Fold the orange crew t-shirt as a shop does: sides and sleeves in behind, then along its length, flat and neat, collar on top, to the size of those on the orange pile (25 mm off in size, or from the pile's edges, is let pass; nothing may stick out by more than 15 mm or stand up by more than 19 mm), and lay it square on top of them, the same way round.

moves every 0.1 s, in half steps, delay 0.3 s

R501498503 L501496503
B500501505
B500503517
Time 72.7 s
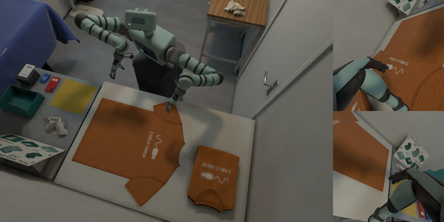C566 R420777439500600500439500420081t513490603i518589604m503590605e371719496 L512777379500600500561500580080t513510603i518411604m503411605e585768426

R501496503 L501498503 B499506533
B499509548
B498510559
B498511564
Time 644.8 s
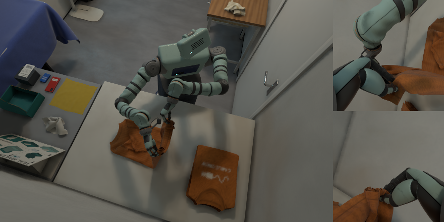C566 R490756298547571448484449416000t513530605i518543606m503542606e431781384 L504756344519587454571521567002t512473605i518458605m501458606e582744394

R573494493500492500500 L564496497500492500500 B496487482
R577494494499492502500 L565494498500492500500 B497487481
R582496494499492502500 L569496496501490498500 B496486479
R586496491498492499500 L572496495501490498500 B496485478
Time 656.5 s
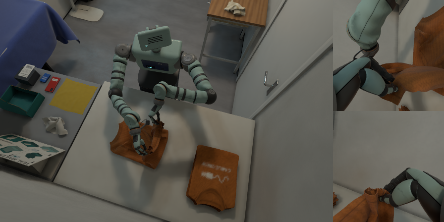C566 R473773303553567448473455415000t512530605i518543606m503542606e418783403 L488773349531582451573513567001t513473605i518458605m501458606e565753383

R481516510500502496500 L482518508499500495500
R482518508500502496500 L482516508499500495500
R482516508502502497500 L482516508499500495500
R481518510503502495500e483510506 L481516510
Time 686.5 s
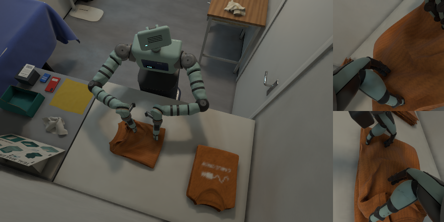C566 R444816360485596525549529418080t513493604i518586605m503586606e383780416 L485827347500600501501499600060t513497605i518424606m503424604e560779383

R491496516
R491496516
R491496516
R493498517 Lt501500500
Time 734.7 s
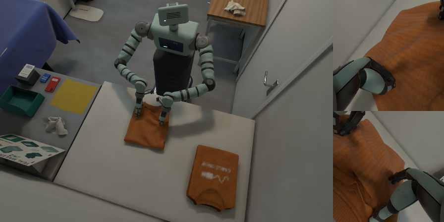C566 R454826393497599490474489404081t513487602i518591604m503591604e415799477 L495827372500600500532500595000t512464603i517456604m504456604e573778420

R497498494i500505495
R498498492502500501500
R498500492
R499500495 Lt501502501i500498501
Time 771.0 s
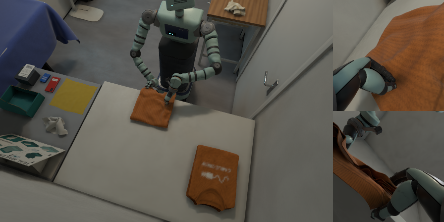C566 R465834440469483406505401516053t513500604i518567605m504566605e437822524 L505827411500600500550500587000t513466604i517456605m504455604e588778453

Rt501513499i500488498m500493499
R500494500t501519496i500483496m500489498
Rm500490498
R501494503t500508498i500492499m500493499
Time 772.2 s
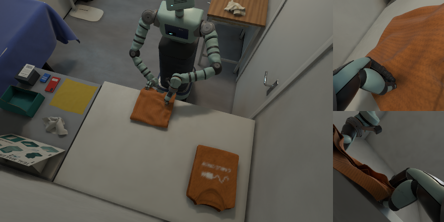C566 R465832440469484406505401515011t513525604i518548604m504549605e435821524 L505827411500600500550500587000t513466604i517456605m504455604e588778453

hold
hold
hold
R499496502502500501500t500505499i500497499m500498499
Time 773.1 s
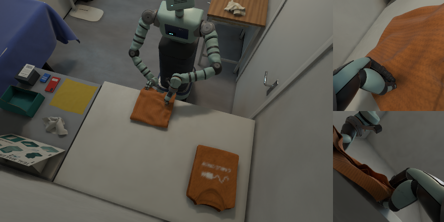C566 R465831440469487406504401512007t513526603i518546604m504547604e434820524 L505827411500600500550500587000t513466604i517456605m504455604e588778453

R499496502504500500500t502519493i498485494
R502496501504500500500t502520492m501491496
R502496501i498484493
Rt503521492m501491496
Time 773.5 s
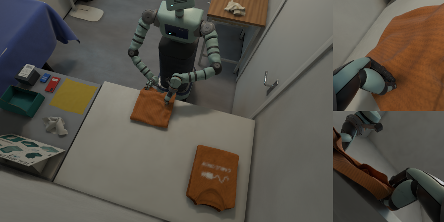C566 R465831440469490405503400509004t513529603i519545604m503545605e433820524 L505827411500600500550500587000t513466604i517456605m504455604e588778453

Ri501484493
hold
Rt502523491i497484493m501490496
Ri497484493
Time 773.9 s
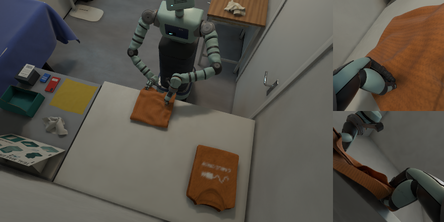C566 R465830440469492405503400507004t513528603i518544605m504544605e432819524 L505827411500600500550500587000t513466604i517456605m504455604e588778453

hold
Rt502524490i497483492m499490495
Rm499490495
Rt502525490
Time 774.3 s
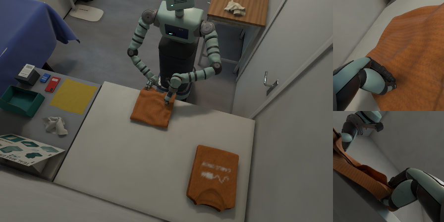C566 R465830440469492405503400507004t514527604i519543605m505544606e432819524 L505827411500600500550500587000t513466604i517456605m504455604e588778453

Ri499482492m502490495
hold
hold
Rt503527489i498482491m503490495
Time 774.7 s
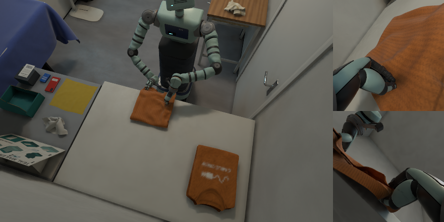C566 R465830440469492405503400507003t513527604i517543605m502543606e432819524 L505827411500600500550500587000t513466604i517456605m504455604e588778453

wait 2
Rm503490495
hold
L501498503
L501494503
L500492500
L500490500
L500490500
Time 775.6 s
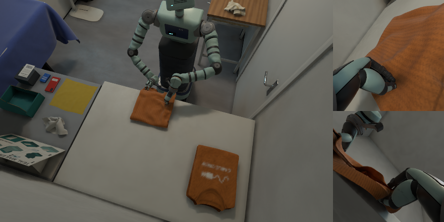C566 R465830440469492405503400508003t513526605i519542606m501542606e432819524 L505827411500600500550500587000t513466604i517456605m504455604e588778453

L499494495
L496496491
L497498489
L499498490
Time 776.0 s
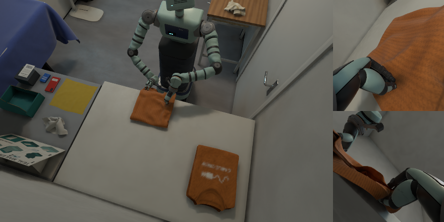C566 R465830440469492405503400508003t513526605i519542606m501542606e432819524 L505825411500600500550500587000t513467604i517456605m504455605e588777453

L499496490
L497496489
L497498489
L498494492
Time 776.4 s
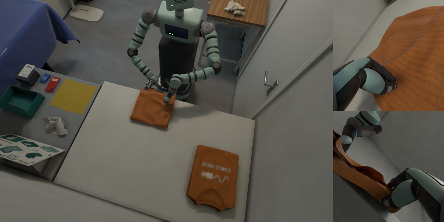C566 R465830440469492405503400508003t513526605i519542605m501542606e432819524 L504825409500600500550500587000t513467604i517456605m504455605e587777453

L499488497
L500486500
L501484503t500502501i500497501m500498501
L501484503
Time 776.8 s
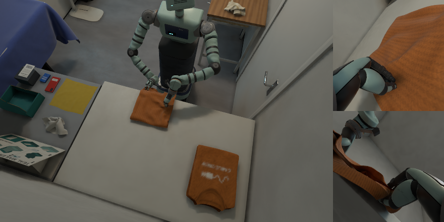C566 R465830440469492405503400508003t513526605i519542605m501542606e432819524 L504825406500600500550500587000t513467604i517456605m504455605e586777453

L499484502t500502500m500498500
L499484502
L501486503
L502486504
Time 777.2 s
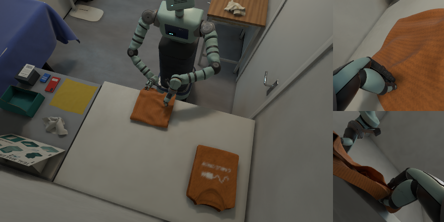C566 R465830440469492405503400508003t513526605i519542605m501542606e432819524 L504822406500600500550500587002t512468605i517454605m504453605e586776453

L505488507497498501500
L506488513
L506490513497498501500
L505490512
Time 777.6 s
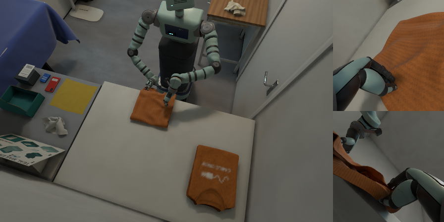C566 R465830440469492405503400508003t513526605i519542605m501542606e432819524 L504820406500600500550500587003t512469604i517453606m504452605e586774452

L506490513497498501500
L506488513496498502500
L506490513
L506490513497500501500
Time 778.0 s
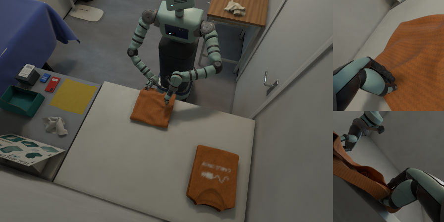C566 R465830440469492405503400508003t513526605i519542605m501542606e432819524 L505818408499600498548503587004t512469604i517453606m504452605e588774453

L507490511497498501500
L506490513497498501500
L505490512497498501500
L505490512498498503500
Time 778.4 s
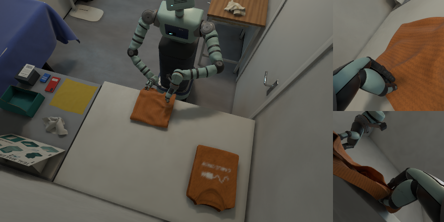C566 R465830440469492405503400508003t513526605i519542605m501542606e432819524 L506816411498600495548506588004t512469604i517453606m504452605e591773453

L506488513498498503500
L506488513497498501500
L506490513497498501500
L504492509
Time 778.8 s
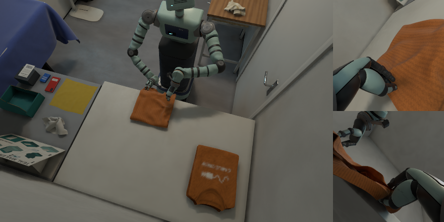C566 R465830440469492405503400508003t513526605i519542605m501542606e432819524 L507815413497600493546508588004t512469604i517453606m504452605e593773453

hold
L501496503
hold
hold
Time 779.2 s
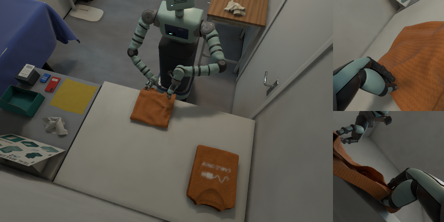C566 R465830440469492405503400508003t513526605i519542605m501542606e432819524 L509813415495599491545510589004t512469604i517453606m504452605e595772454

L509494521495498501500t500506500i500494499m500494500
L518490538488496505500t500511500i500488499m500489500
L519490543487496506500t500516500i500484500m500484500
L519490543488496505500t500518500i500482500m500482500
L519490543488496505500t500519500i500482500m500482500
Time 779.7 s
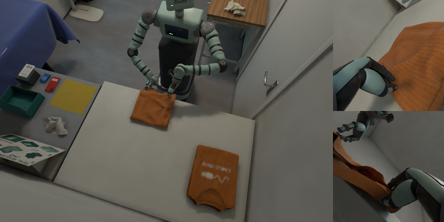C566 R465830440469492405503400508003t513526605i519542605m501542606e432819524 L510812418495599488544513589009t512471604i517450605m504449605e597772454

L519492543488496505500t500519500i500481500m500482500
L518504545485494505500t500519500i500482500m500482500e513508505
L515514546483492506500t501519497i500482497m500482498
L513516546483492506500t501516495i500486495m500484496
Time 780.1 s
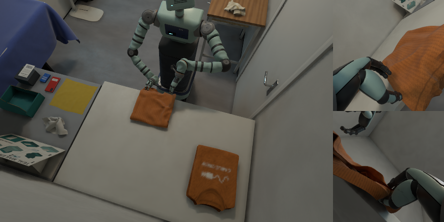C566 R465830440469492405503400508003t513526605i519542605m501542606e432819524 L515810427490597478540524588051t512492605i517429605m504428605e603773456

L514518547480492507500m500490497
L514518547480492507500
L514518545480492507500
L509516533479494509500
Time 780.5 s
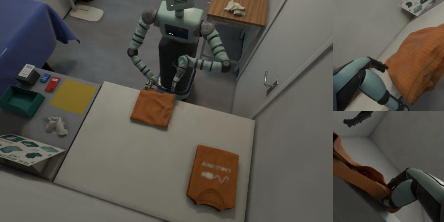C566 R465830440469492405503400508003t513526605i519542605m501542606e432819524 L518813437487593465533538586080t513513602i517410604m504407603e605777457

L506514522477498508500e497536510
L504512516475500507500e498528508
L503512518475500507500e498528511
L504512516475500507500e497528512
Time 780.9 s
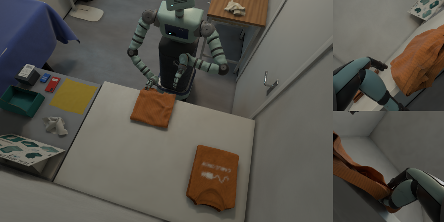C566 R465830440469492405503400508003t513526605i519542605m501542606e432819524 L520816444484586451527551581080t513517600i517408603m504404602e605788460

L504512516474500508500e498526511
L504512516474500508500e497526510
L505512515475500507500e496524511
L504512516477500508500e496524511
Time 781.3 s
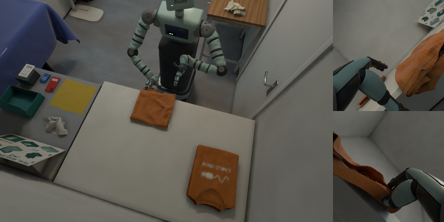C566 R465830440469492405503400508003t513526605i519542605m501542606e432819524 L521819447479572434523569569080t513517600i517408603m504404602e604795462

L504512516476500509500e494524510
L503516511474500508500e494522510
L501518505475500507500
L501516505475500507500
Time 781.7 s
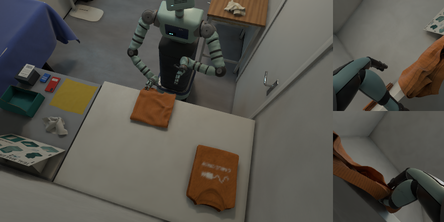C566 R465830440469492405503400508003t513526605i519542605m501542606e432819524 L522822450474557422518582554080t513517600i517408603m504404602e604801465

L501518505474500508500e498532520
L501518505476500509500e501536526
L501518505477500508500e499532525
L500518504475500507500e495528520
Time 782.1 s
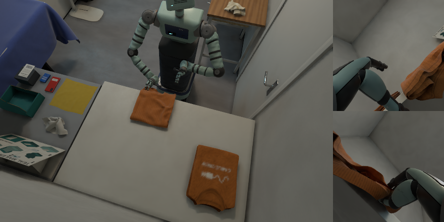C566 R465830440469492405503400508003t513526605i519542605m501542606e432819524 L523826451471539413513592537080t513517600i517408603m504404602e602806467

L501516503477500508500e495526520
L501508503486500504500
L501500503
hold
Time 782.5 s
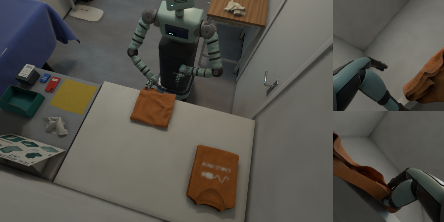C566 R465830440469492405503400508003t513526605i519542605m501542606e432819524 L523829452470523407507597522080t513517600i517407603m504404602e602813473

hold
L500498500
L498500496499500502500
L497500494
L498500492497500501500
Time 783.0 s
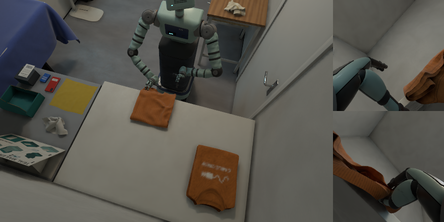C566 R465830440469492405503400508003t513526605i519542605m501542606e432819524 L523830452469517406506599516080t513517600i517407603m504404602e602815475

L496502491
L495502493
L495500493497500501500
L496500491
